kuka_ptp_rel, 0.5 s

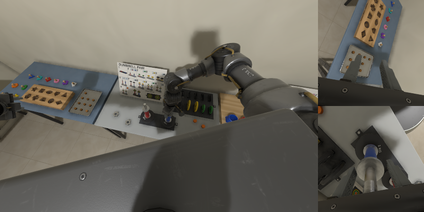R joints 74 22 -112 111 -69 -23 139, 389 -156 192, 0 0 -100, -62 78 0, 64. L joints 79 83 -92 106 -41 -34 1, 538 609 393, 65 28 -71, 76 -25 60, 40. Torso joints 930. Base. Head -14 62. Camera 113 -15 861, 46 -11 -88, -24 -97 0

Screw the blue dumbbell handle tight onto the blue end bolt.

R: PTP_REL {A1 3.15, A2 -1.45, A3 -5.13, A4 0.47, A5 4.36, A6 1.23, A7 -55.06}
L: PTP_REL {A1 0.07, A2 0.01, A3 0.05, A4 0.07, A5 -0.16, A6 -0.03, A7 0.08}
